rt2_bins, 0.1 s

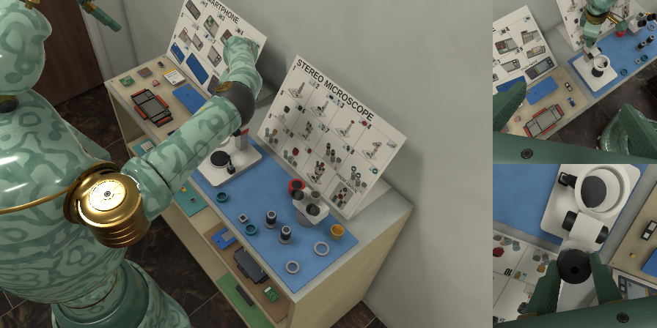R 595 -81 192, 0 0 -100, -38 92 0, 34. L 454 176 496, 40 -46 -79, -85 -50 -14, 110. Base. Camera -123 -657 1139, 48 37 -80, 61 -79 0

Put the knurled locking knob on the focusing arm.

0 128 128 128 128 128 89 199 128 128 128 128 128 128 0 128 128 128
